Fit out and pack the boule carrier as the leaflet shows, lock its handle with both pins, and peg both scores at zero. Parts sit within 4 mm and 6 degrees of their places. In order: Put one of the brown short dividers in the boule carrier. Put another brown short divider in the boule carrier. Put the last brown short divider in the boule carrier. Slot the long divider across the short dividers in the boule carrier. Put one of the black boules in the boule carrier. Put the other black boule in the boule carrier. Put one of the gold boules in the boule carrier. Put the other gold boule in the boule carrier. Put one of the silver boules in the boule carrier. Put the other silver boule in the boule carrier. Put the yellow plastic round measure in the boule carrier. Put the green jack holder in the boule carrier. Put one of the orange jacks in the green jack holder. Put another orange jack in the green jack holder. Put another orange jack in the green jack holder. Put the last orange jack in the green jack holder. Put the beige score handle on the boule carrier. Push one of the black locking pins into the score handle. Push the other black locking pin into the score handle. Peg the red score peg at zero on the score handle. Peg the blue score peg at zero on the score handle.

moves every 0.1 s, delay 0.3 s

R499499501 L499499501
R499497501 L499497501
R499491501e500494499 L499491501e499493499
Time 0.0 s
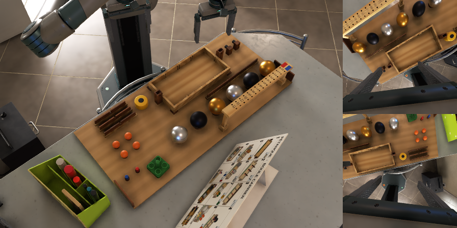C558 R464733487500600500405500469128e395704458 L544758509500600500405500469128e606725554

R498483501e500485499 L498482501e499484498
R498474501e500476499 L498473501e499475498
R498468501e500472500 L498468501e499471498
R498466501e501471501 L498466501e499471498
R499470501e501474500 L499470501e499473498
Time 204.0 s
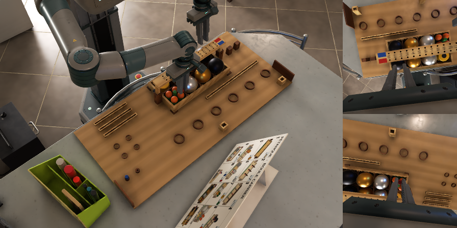C558 R516780464500600499424499435012e440706432 L541776525508599489423499436021e583714605

R531484556 L549490541e490489552
R531485556 L548490541503500501500
R531484555 L548489540503500501500
R530485556 L549489541503499502500
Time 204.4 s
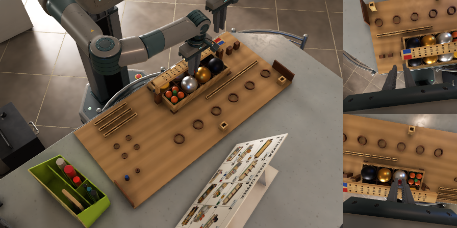C558 R526776482499600500424499435012e451704440 L557773538505600492423499436021e582711623

R530485556 L549490541504499502500
R530489555 L547491540504500502500
R528495550 L543493536503500501500
R519504536 L532498527502500501500
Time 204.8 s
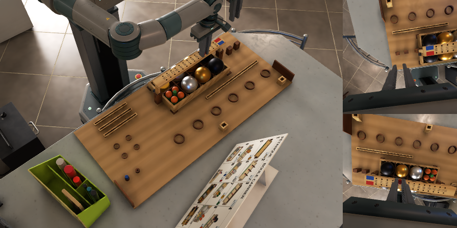C558 R537771501500600500424500435012e466701454 L574770552503600496423500436021e577708640

R510510521 L520504518
R503510508 L508505508
R500507501 L502504502
L499502500
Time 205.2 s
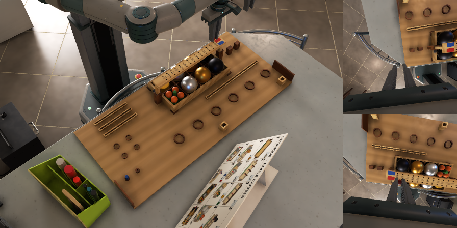C558 R548770520500600500424500435012e478701471 L591768566499600499424499435021e573707650

R498502501 L498502500
hold
R498500501
hold
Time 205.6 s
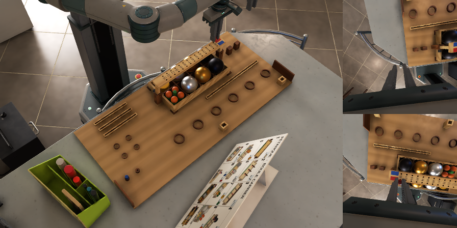C558 R548772521500600500424500435012e478702471 L592770567500600500424500435021e573708650

hold
hold
hold
R498499500 L498498500
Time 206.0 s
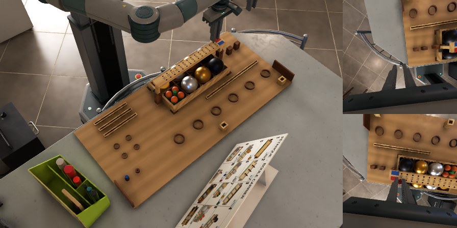C558 R548773521500600500424500435012e478702471 L592771567500600500424500435021e573708650

R497499499 L497498499
hold
R497499499
hold
hold
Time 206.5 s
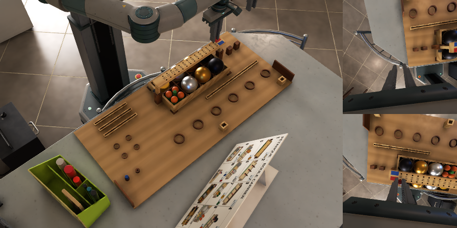C558 R548773521500600500424500435012e478702471 L592771567500600500424500435021e573708650

hold
R498501500
R498502500
R498504500
R498504500
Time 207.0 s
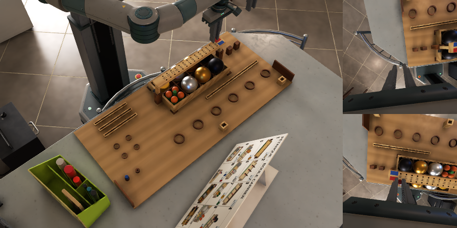C558 R548773521500600500424500435012e478702471 L592770567500600500424500435021e573708650

R498505500
R498505500499500500500
R498505500
R498504501
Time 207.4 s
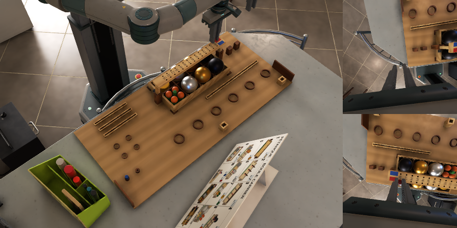C558 R548775521500600500424500435012e478704471 L592770567500600500424500435021e573708650

R498504501
R498504500
R499503500
hold
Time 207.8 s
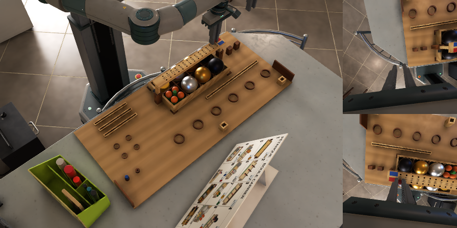C558 R548777521500600499424500435012e478704471 L592770567500600500424500435021e573708650

hold
hold
R499500500500500500514
R499500500500500500512
hold
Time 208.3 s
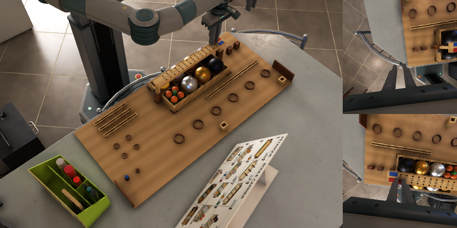C558 R548777521500600499424500435012e478705471 L592770567500600500424500435021e573708650

hold
R497496501
R498490500
R496483497
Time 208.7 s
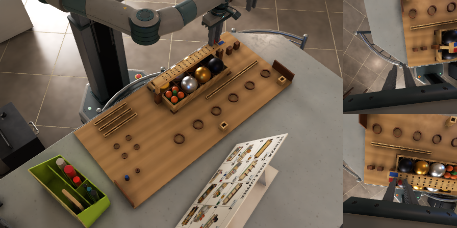C558 R548778521500600499424499435024e479705471 L592771567500600500424500435021e573708650

R490479486
R482480473500501500500
R473490459
R467499450
